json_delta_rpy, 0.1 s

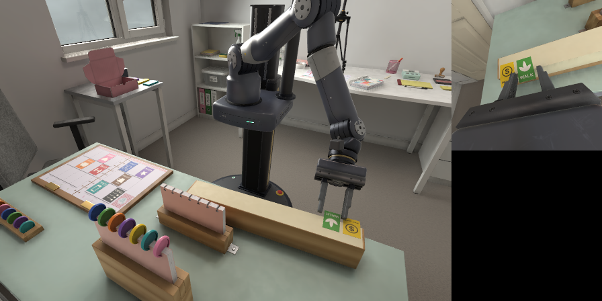R 494 444 861, 82 7 -57, 8 -100 0, 42. Base. Camera 977 420 1293, -74 -41 -53, -48 88 -1

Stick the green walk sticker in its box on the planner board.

{"arm": {"position": {"x": 0.2, "y": -0.1, "z": -2.4}}}
